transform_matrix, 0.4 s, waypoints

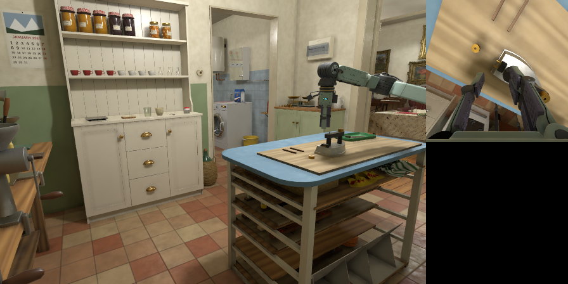R 785 145 947, 0 0 -100, 0 -100 0, 46. Base. Camera 698 1400 1129, 47 -86 -22, -88 -48 -3
matrix: 1.000 0.003 -0.004 0.785 0.003 -1.000 -0.003 0.145 -0.004 0.003 -1.000 0.947; gripper: 0.046
base: 0.000 0.000 0.000

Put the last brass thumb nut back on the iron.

matrix: 0.711 0.703 0.005 0.816 0.703 -0.711 -0.002 0.197 0.002 0.005 -1.000 0.908
